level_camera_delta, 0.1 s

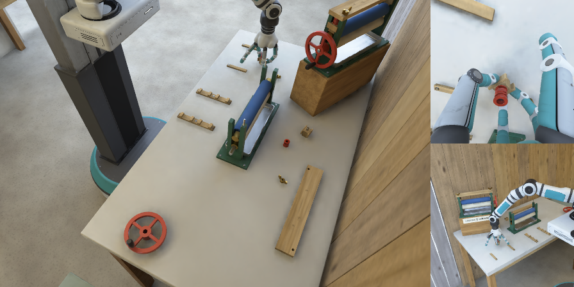R 226 888 1149, 0 100 0, 46 0 -89, 28, tips 0 -23 146, 96 -31 142, 12 19 145, -11 19 146, -96 -31 142. Base. Camera 928, 0 80 59, 100 0 0

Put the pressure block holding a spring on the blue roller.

R499455491501506499485t500525485i494502503m492481489r508479488l503501502 B500500500
